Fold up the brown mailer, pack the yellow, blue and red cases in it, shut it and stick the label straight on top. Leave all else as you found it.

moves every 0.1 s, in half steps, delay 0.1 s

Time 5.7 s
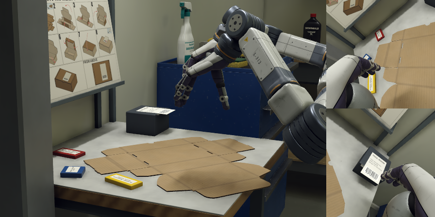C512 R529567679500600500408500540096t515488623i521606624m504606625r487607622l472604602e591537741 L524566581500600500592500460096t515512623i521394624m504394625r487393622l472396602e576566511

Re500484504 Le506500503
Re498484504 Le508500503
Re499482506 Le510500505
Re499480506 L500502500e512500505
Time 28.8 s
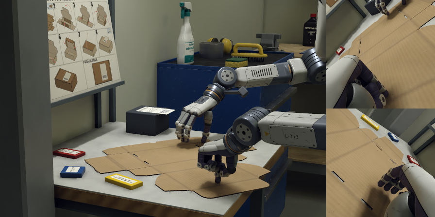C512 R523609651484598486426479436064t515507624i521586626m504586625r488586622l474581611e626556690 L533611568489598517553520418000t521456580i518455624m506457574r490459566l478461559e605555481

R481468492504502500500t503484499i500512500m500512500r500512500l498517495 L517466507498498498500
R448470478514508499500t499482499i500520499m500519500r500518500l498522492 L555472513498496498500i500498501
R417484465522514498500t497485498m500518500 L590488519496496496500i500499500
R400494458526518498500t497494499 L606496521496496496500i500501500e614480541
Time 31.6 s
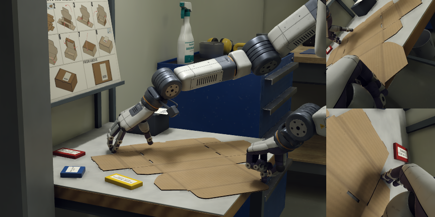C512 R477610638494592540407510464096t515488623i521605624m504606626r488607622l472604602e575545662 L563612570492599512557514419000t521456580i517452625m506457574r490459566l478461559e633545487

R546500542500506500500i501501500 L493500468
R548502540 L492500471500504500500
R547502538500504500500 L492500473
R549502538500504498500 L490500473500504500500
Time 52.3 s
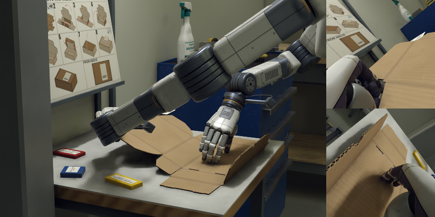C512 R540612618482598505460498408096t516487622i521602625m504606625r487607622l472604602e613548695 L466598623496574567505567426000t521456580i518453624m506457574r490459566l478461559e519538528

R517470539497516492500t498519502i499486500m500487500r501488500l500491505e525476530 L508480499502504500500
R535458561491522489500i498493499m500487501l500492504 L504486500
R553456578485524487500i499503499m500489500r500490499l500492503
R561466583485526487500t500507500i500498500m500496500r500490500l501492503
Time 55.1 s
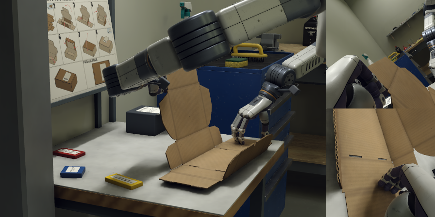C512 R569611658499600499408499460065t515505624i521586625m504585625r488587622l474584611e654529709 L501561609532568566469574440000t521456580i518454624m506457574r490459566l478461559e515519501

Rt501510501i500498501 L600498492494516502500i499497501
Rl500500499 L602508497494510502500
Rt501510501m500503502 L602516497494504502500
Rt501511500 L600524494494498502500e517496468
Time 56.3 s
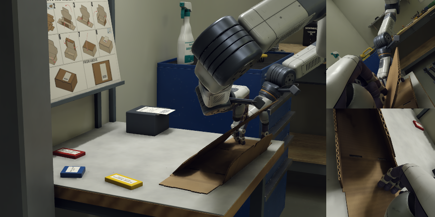C512 R569611658499600500408499460064t515507624i521584625m504586625r488587622l473584611e654529709 L554581601526579556467561428000t521456580i517451625m506457574r490459566l478461559e527523486

hold
R502532504 Li500501500
Rt502513500m500501502l500500499
hold
Rt502514500 L494502504
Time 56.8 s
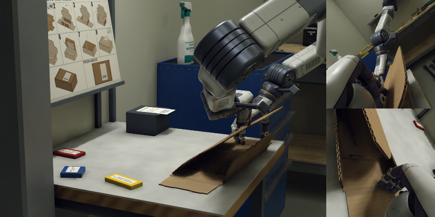C512 R569611658499600500409499460064t514507624i521585625m504587625r488587622l474583611e654529709 L555582601525580555467560428000t521456580i517452625m506457574r490459566l478461559e527524486

Rl499506498 L493504507
Rm500500501
Rt502515499 L492504505
Li500501500
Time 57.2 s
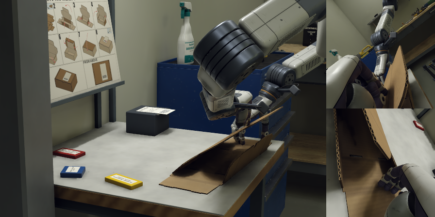C512 R569611658499600500409499460064t515507624i521585625m504586625r488587622l474583611e654529709 L555583601525580555467560428000t521456580i517452625m506457574r490459566l478461559e527524486

hold
hold
Rt502516500m499499502 L470472506504504498500
L445442509508508495500
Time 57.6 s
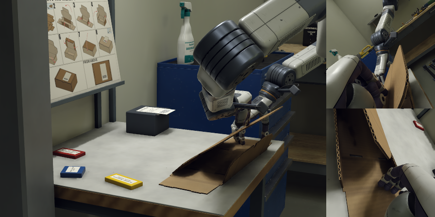C512 R569611658499600500409499460065t515507624i521585625m504587625r488587622l474584611e654529709 L554583601525580555467561428000t521456580i517453624m506457574r490459566l478461559e527524486

Rt503516500 L421424511508514495500
Rt503517500 L417430511508516495500
L409442512508514495500
Rm500499502 L403454510509510493500
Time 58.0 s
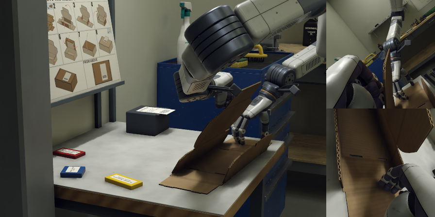C512 R569611658499600500409499459064t515507624i521585625m504586625r488587622l474584611e654529709 L538567603533575557462566435000t521456580i517453624m506457574r490459566l478461559e522516488

L399466510507508493500
Rt503518499 L397474515507506493500i500499500
L393482521506502496500
R504528504t502516500i500493501m500493501r500494500l499501499 L392492523506498496500
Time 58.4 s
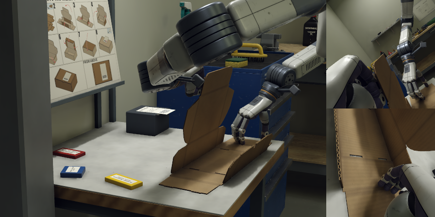C512 R569611658499600500409499459064t515507624i521585625m504586625r488587622l474584611e654529709 L522561604538571560462570440000t521456580i517454624m506457574r490459566l478461559e519515493

R506504501498502500500t501516500i500487500m500488500r500488500l499495499 L388508527506492498500
R510476497496506500500t500514500r500488500 L386522532504484498500
R521446484488516505500t500511500i500495500m500487500r500489500 L388528529504478498500
R534420473481526510500t499503500i500495500m500494500r500495500l500494499 L391530519502474498500
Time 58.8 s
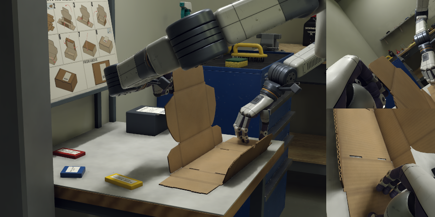C512 R570608658499600499408499462039t515520624i521574625m504576625r488575622l473579610e655528710 L500563610535568564467573440000t521456580i518454624m506457574r490459566l478461559e515519503

R545416464477530512500t500502500m500495500r500497500l500498499 L399532488500472500500i500498501
R541420460477532512500t500505499i500495499m500498499l500495500 L408538458496472502500
R527442442479532512500t501517496i500491498m500494498 L432540425492474505500
R513464421479532510500t499500500i500500501m500499500l500497500e544550454 L458540407490478505500
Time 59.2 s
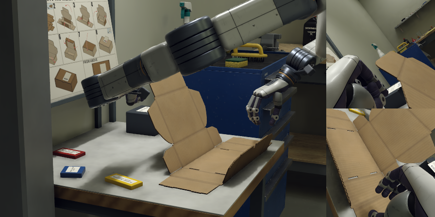C512 R577593651490598485402487482030t515525624i521569625m504570625r488571622l473575609e666519710 L480569607524568569478573435000t521456580i518453624m506457574r490459566l478461559e514522509

R502482404479534510500t500496501i500502501e544594426 L485536391488482503500
R497488398479534510500e546612402 L501534388490486503500
R489496397479532512500m500501500 L530538399490488503500e537482419
R481506397479528512500 L559544415492490503500
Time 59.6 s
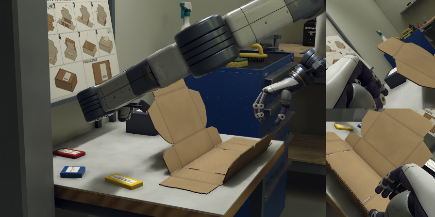C512 R577589630477594474403479509030t515524625i521569626m504569625r488571622l473572609e677539691 L478577584513574566485567428000t521456580i518452625m506457574r490459566l478461559e521520492

R469518398481524516500 L580548429494490501500
R464524405483520515500 L583546439496492500500
R472520434489512513500 L559532461496496500500
hold
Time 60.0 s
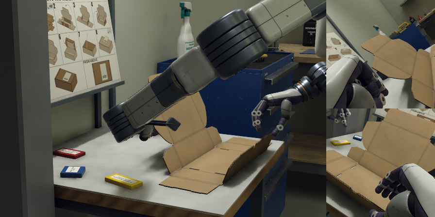C512 R570592612465588468407472525031t515524625i521570626m504570625r488571622l473572609e682554664 L493585572509576564489565425000t521456580i518452625m506457574r490459566l478461559e530518479

L502504502
hold
hold
hold
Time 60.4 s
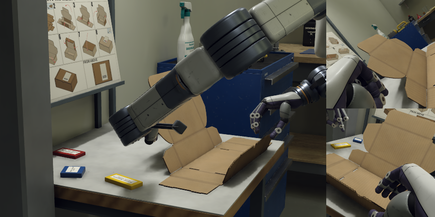C512 R570592612464587467408471525031t515524625i521570626m504570625r488571622l473572609e682554664 L493586572509577564489564424000t521456580i518452625m506457574r490459566l478461559e530518479

L502500496
L502500496
R500502500 L504500496
hold
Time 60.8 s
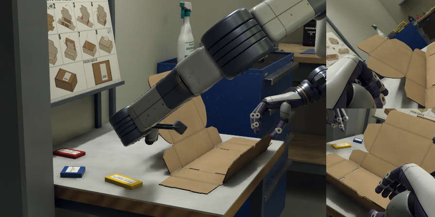C512 R570592612464587467408471525031t515524625i521570626m504570625r488571622l473572609e682554664 L493586572509577564489564424000t521456580i518452625m506457574r490459566l478461559e530518479

R502500498
hold
L500500500
L500500500
R496512502
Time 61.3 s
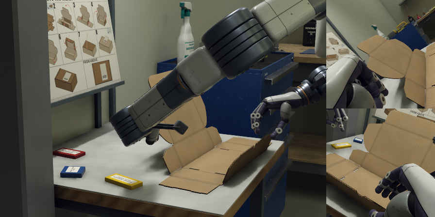C512 R570592612464587467408471525031t515524625i521570626m504570625r488571622l473572609e682554663 L493586571509577564489564424000t521456580i518452625m506457574r490459566l478461559e531518478

R492530505500502500500
R487546507500504500500
R485552507500506500500
R486542505e491512487
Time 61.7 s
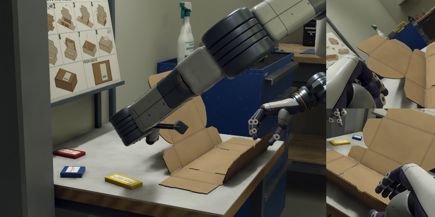C512 R568599613463587468408471527031t515524625i521570626m504570625r488571622l473572609e681556660 L493585571509577564489564424000t521456580i518452625m506457574r490459566l478461559e531518478

R494522502
R498506502
hold
Rt500506500i500494500m500495500r500495500l500495500
hold
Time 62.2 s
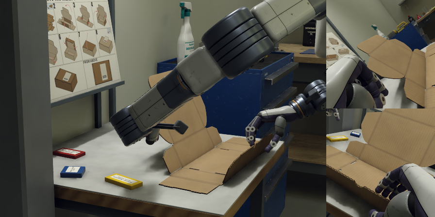C512 R567602613463587468408471528031t515524625i521570626m504570625r488571622l473572609e681557660 L493585571509577564489564424000t521456580i518452625m506457574r490459566l478461559e531518478

Rt500506500i500494500m500495500r500495500l500495500
Rt500505500i500494500m500495500r500495500l500495500
Rt500504500i500494500m500495500r500495500l500495500
Rt500505500i500494500m500495500r500495500l500495500
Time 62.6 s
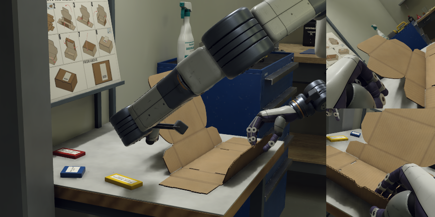C512 R567602613463587468408471528016t515531625i521562626m504563625r488564622l472565609e681557660 L493585571509577564489564424000t521456580i518452625m506457574r490459566l478461559e531518478

Rt500505500i500493500m500495500r500495500l500495500
Rt500505500i500493500m500495500r500495500l500495500
Rt500505500i500493499m500495500r500495500l500495500
Rt500505500i500496499m500495500r500495500l500495500
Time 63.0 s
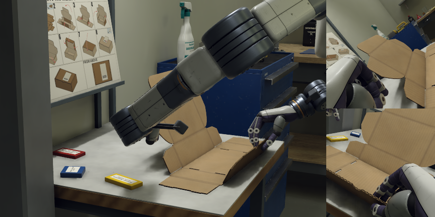C512 R567602613463587468408471528005t515536625i521555626m504557625r488559622l472560609e681557660 L493586571509577564489564424000t521456580i518452625m506457574r490459566l478461559e531518478

Rt500500499i500498499m500495500r500495500l500495500
Rt500508497i499494498m500499499r500492500l500493500
Rt501519492i499488495m500498497
Rt503530487i498483493m500496497
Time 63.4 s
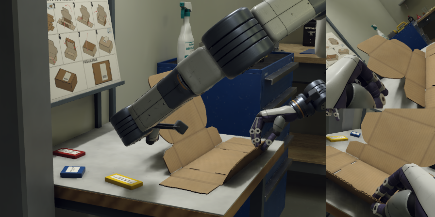C512 R567602613463587468408471528001t515537625i521553626m504553625r488552622l472553609e681557660 L493586571509577564489564424000t521456580i518452625m506457574r490459566l478461559e531518478

Rt504531485i498482492m500494497r501495498
Ri500481492r501494497
Ri501480491
Rt501529486m501496498
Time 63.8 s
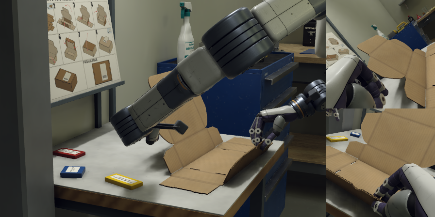C512 R567602613463587468408471528000t517540624i521553626m504552624r488549622l472550609e681557660 L493586571509577564489564424000t521456580i518452625m506457574r490459566l478461559e531518478

R500502502
hold
hold
R483502511497498492500 L492500505500498500500
R466500521497496486500 L483500509
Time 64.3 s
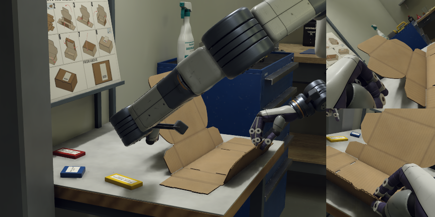C512 R567602613463587468408471528000t517540624i522553626m504552624r488549622l472550609e681557660 L493586571509577564489564424000t521456580i518452625m506457574r490459566l478461559e531518478

R450500530497496482500 L477500514500498500500
R450500530496494480500 L475500514500498500500
R452500530496494480500 L477500512
R454500530496494480500 L477500510500498500500
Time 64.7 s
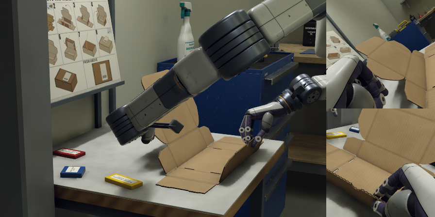C512 R559602618474590465405482526000t517540624i522553626m504552624r488549622l472550609e665560673 L489586574508577564490564424000t521456580i518452625m506457574r490459566l478461559e529519481

R454500530494496480500 L479500512500498500500
R454502530494496480500 L477500514500496500500
R458502526497496484500t500529486m500497499r501494497 L477500512
R468504521499496488500 L477500512
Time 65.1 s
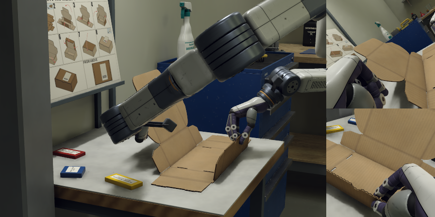C512 R552601623485591461403494523000t517540624i522553626m504552624r487549622l472550609e654560680 L486585576508577564491564424000t521456580i518452625m506457574r490459566l478461559e527520483

R481508512499498492500 L479500512500498500500
R493512507 L479500512500496500500
hold
hold
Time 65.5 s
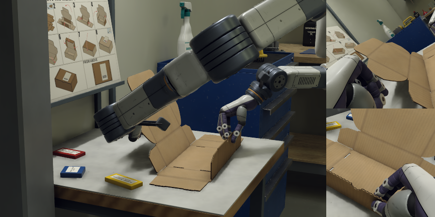C512 R547601625491591460402500522000t517540624i522553626m504552624r487549622l472550609e648560683 L482585578507576564492564424000t521456580i518452625m506457574r490459566l478461559e526521486

R502512500t499528486r502493496 L498500500
hold
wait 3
L496502502
L496502504
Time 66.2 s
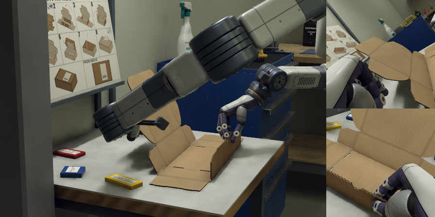C512 R547601626491591460402499522000t517540624i522553626m504552624r488549622l472550609e648560683 L481585578506576564493564424000t521456580i518452625m506457574r490459566l478461559e525521486

hold
hold
hold
L502538506499494490500
L505576512498490480500
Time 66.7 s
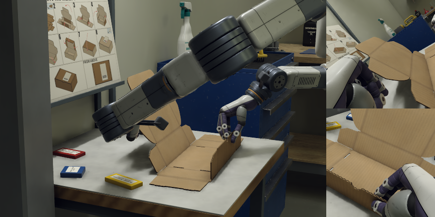C512 R547601626491591460402499522000t517540624i522553626m504552624r488549622l472550609e648560683 L481586579506576564493564424000t521456580i518452625m506457574r490459566l478461559e525522487

L509604517498486472500
L508598521500486474500
L521582538498488480500
L534556551497494486500
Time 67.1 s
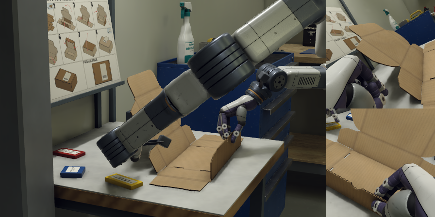C512 R547601626491591460402499522000t517540624i522553626m504552624r488549622l472550609e648560683 L483604582514575565511564424000t521456580i518452625m506457574r490459566l478461559e526534497

Rt498527486i497480490m500498499 L550518540495494490500e505502494
L557488513493492493500
L560468499488482499500
L560468503486474505500i499500500
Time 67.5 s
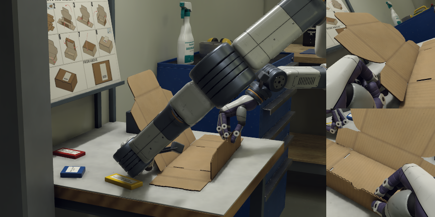C512 R547601625491591460402499522000t517540624i522552626m504552624r488549622l472550609e648560683 L492607588515576563519560422000t521456580i518452625m506457574r490459566l478461559e528532491

L559470515487468509500
L554476524489466513500
L549482534492466519500
L543488539494468521500
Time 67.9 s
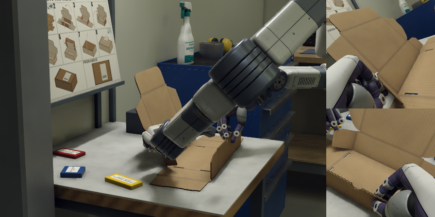C512 R547601625491591460402499522000t517540624i522552626m504552624r488549622l472550609e648560683 L502602590500582558530555422000t521456580i517452624m506457574r490459566l478461559e536532482

L534494541498468520500i500499500
L521498540498464518500
Rt497527487 L513504539497462514500
L507506540497460510500
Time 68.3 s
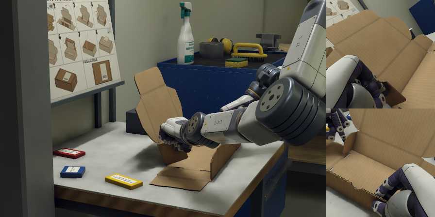C512 R547601625491591460402499522000t517540624i522552626m504552624r488549622l472550609e648560683 L508600598475582552541557429000t521456580i518454624m506457574r490459566l478461559e567556486

L501510540498460504500i499497501
L499512540498458500500
L495514537498458498500
L495512531498464498500i499497501
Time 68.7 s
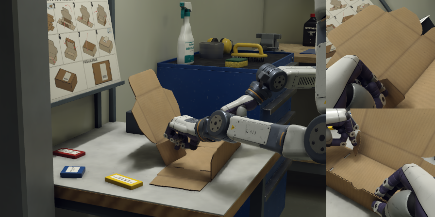C512 R547601625491591460402499522000t516540624i522552626m504552624r488549622l472550609e648560683 L508601605460582542557557441000t521456580i517453624m506457574r490459566l478461559e592570507

L499502508498490500500i499497501
L505490486500516502500
L505480465502534502500
L505476459502538500500
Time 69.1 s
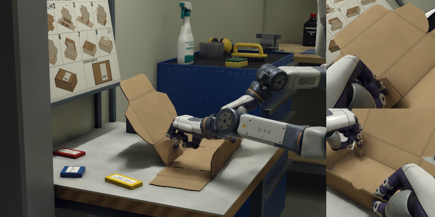C512 R548601626490591459402499521000t516540624i522552626m504552624r488549622l472550609e648560683 L508601605458582538560557444000t521456580i517451625m506457574r490459566l478461559e594571509

L500466454502538500500
L496460452500536500500i500501500
L495472466500524500500i500502499
L497488484
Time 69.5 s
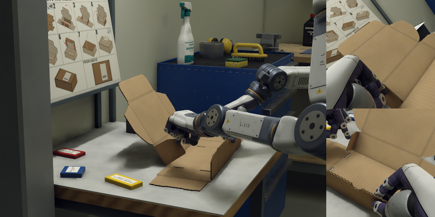C512 R547601625490591460402499522000t516540624i522552626m504552624r488549622l472550609e648560683 L509594596469582549543558430000t521456580i517451625m506457574r490459566l478461559e569554482

hold
Li500501500
hold
Li500501500
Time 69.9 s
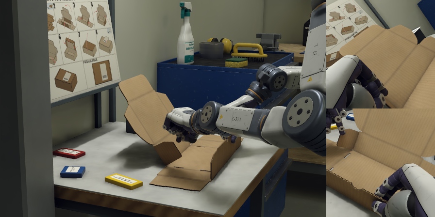C512 R547601626490591460402499522000t516540624i522552626m504552624r488549622l472550609e648560683 L509593595470582549541558430000t521456580i517452624m506457574r490459566l478461559e568553481

L502500496500502498500i500499500
L519498468500506498500i500499500
Rt497527488i497479490m500499500r501492495 L539498437498510500500
L553498415498514500500
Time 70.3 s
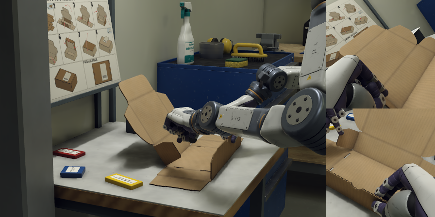C512 R547601626491591460402499522000t516540624i522552626m504552624r488549622l472550609e648560683 L510593593472582550541557429000t521456580i518454624m506457574r490459566l478461559e567551479

L557498413498514498500i500498501
L557504417500512500500
L556516425502508502500
L561538435502502506500
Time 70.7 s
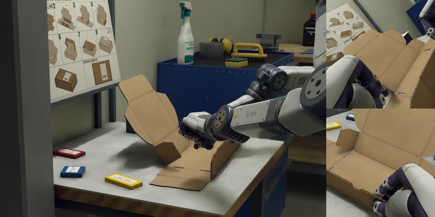C512 R547601625490591460402499522000t516540624i522552626m504552624r487548621l472550609e648560683 L521593577476582551534557425000t521456580i518453624m506457574r490459566l478461559e572537465

L560556449505498508500
L553562490504496506500
L536554527502498504500
L498530548500508502500
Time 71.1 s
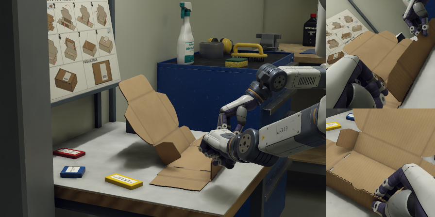C512 R548601625490591460402499522000t516540624i522552626m504552625r487548621l472550609e648560683 L533603568472579554532561427000t521456580i518452625m506457574r490459566l478461559e589539465

L464512545498518500500
L441498539498528500500
L445498535498534500500
L453496536498538500500i499499500
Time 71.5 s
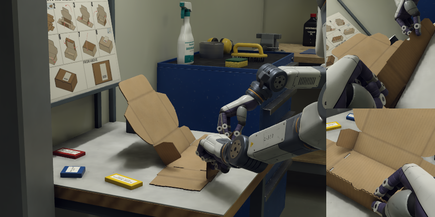C512 R547601625490591460402499522000t516540624i522552626m504552625r487548621l472550609e648560683 L529605576477580556524560424000t521456580i518453624m506457574r490459566l478461559e575541467

L463496537498540500500
L475498536498538500500i499498501
L485500535498538500500
L491500539496538500500
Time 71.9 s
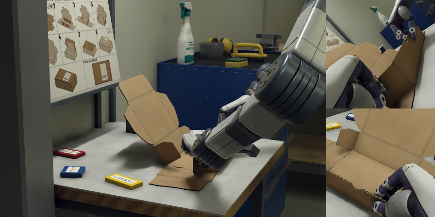C512 R547601626491591460402499522000t516540624i522552626m504552625r487548621l472550609e648560683 L522605584493580559501560420000t521456580i518454624m506457574r490459566l478461559e547535475

Rt496527487 L495498541496540500500i499496501
L502498542492538501500i499497501
L509498541490538501500i499498501
L517500541488536503500
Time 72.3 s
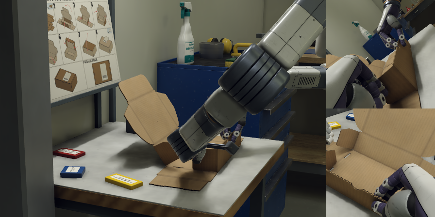C512 R547601625491591460402499522000t516540624i522552626m504552625r487548621l472550609e648560683 L522605590506582557482557420000t521456580i517453624m506457574r490459566l478461559e537533482

L523500540488538503500i499498501
L529500536488538503500
L533500531488536505500
L534500523487536507500
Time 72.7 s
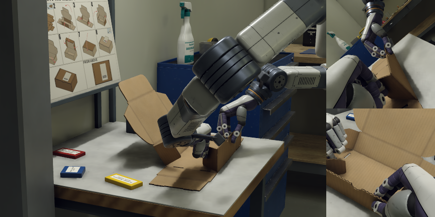C512 R547601625491591460402499522000t516540624i522552626m504552625r487548621l472550609e648560683 L527604598517586548461551423000t521456580i517452624m506457574r490459566l478461559e526531493

L527500516489530507500i500499500
L498496500496508502500i499499500
L467492487506482496500i499498501
L445484470511466493500i499496501
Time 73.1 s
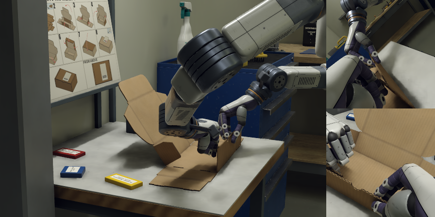C512 R548601626491591460402499522000t516540624i522552626m504552625r487548621l472550609e648560683 L532604600522590539446544429000t521456580i517451625m506457574r490459566l478461559e521528500

Ri497478489 L441476461513466493500
L437462445517470491500i499499500
L439452439519478490500i500502500
L458466453516488495500i501504499
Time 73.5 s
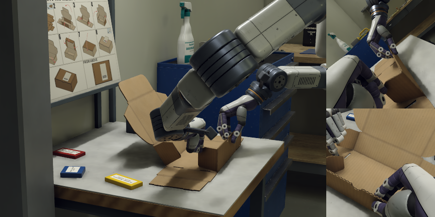C512 R547601625490591460402499522000t516540624i521552626m504552625r487549621l472550609e648560683 L519598592516584552466555423000t521456580i516448626m506457574r490459566l478461559e529527486

L480484480i501504499
hold
hold
hold
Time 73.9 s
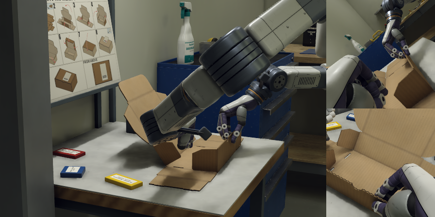C512 R547601625490591460402499521000t515540624i520552626m504552625r487549621l472550609e648560683 L515595588516581557469559425000t521456580i517452625m506457574r490459566l478461559e530526484

L500502502
hold
L500502502
L500502502
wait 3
